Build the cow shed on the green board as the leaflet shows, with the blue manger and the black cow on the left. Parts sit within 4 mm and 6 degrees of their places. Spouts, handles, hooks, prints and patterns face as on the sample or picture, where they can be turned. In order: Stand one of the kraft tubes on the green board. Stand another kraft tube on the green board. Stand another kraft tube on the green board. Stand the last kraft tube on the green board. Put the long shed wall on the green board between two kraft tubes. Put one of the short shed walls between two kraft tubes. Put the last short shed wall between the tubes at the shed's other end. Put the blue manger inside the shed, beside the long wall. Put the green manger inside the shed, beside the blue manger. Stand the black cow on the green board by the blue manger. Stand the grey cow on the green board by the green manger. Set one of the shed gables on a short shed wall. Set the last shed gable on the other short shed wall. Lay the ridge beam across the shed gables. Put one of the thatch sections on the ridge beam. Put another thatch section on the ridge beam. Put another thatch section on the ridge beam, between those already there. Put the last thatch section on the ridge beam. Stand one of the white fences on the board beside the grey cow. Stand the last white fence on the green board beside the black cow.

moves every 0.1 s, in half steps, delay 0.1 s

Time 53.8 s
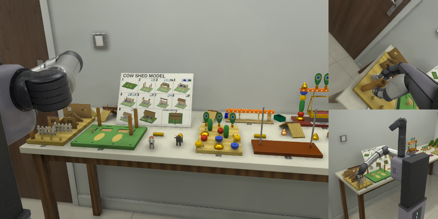C519 R346603532500600500520500598021t513522604i520555605m505556605r492534555e413535497

Rt500504500
hold
Rt500503499i500498499m500498499
Rt501508497i499495498m500495498r500500498
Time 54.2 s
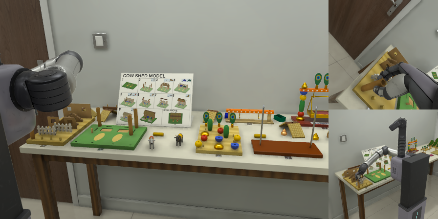C519 R346603532500600500520500598014t513525604i520552605m505552605r492534555e413535497

Rt501514496i499493498m500493497
Rt501514496r500500497
hold
Ri499493498m500493497r500500498
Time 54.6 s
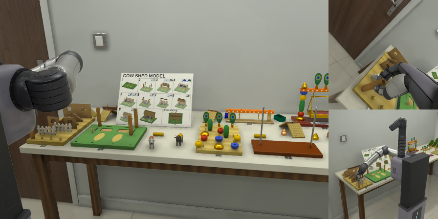C519 R346603532500600500520500598010t513527604i520550605m505551605r492534553e413535497

Rr500500498
Rt500512496i499494498r500500498
Rt500511497m500494498r500500498
Rt501509497i499496499r500500498
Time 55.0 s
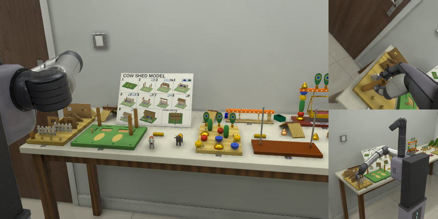C519 R346603532500600500520500598010t513527604i520549605m505551605r492534550e413535497

R498490499t501512496i498495498m499493497r500501498
R498474499e506492499
R500452500t501514496i499493498m499492497r500501499e511484499
R501432498i499493498r500501499
